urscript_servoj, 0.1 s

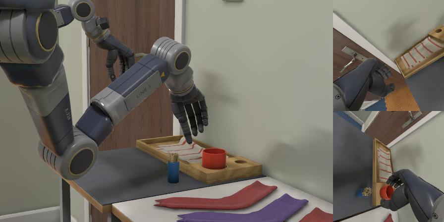R joints -31 40 30 89 -4 -87 -49, 584 -88 115, 19 -18 -96, 73 68 2, 48, tips 15 16 124, 21 79 125, 4 79 125, -13 80 122, -28 82 109. L joints 44 77 -65 75 63 -74 12, 633 253 207, 0 0 -100, -97 22 0, 20, tips 15 -29 124, 21 -64 126, 4 -64 126, -13 -65 122, -27 -67 109. Torso joints 520. Base. Camera -304 -987 413, 66 73 -19, 74 -67 1
servoj([-0.5453, 0.6980, 0.5314, 1.5579, -0.0621, -1.5107, -0.8538]) # right
rq_move(128) # right
set_thumb([0.015, 0.016, 0.124]) # right
set_index([0.021, 0.079, 0.125]) # right
set_middle([0.004, 0.079, 0.125]) # right
set_ring([-0.013, 0.080, 0.122]) # right
set_little([-0.028, 0.082, 0.109]) # right
servoj([0.7697, 1.3519, -1.1349, 1.3107, 1.0965, -1.2844, 0.2018]) # left
rq_move(201) # left
set_thumb([0.015, -0.029, 0.124]) # left
set_index([0.021, -0.064, 0.126]) # left
set_middle([0.004, -0.064, 0.126]) # left
set_ring([-0.013, -0.065, 0.122]) # left
set_little([-0.027, -0.067, 0.109]) # left
set_torso([0.520])
set_base([0.000, 0.000, 0.0000])

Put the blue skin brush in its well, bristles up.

servoj([-0.5802, 0.6091, 0.5065, 1.6545, -0.0242, -1.5227, -0.9147]) # right
rq_move(122) # right
set_thumb([0.015, 0.014, 0.124]) # right
set_middle([0.004, 0.080, 0.125]) # right
set_ring([-0.013, 0.080, 0.121]) # right
set_middle([0.004, -0.063, 0.126]) # left
set_little([-0.028, -0.066, 0.109]) # left
set_base([0.000, 0.000, -0.0002])
